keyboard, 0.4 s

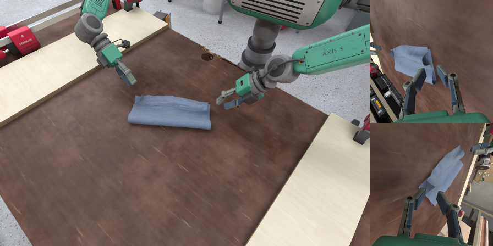R -182 567 569, 59 66 -47, 43 -75 -50, 26. L 142 570 475, -59 80 10, 80 60 -4, 26. Base. Camera 1386, 2 82 57, 100 -2 0

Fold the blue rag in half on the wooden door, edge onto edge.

R> a1 r1 w1 L> d1 r1 s1
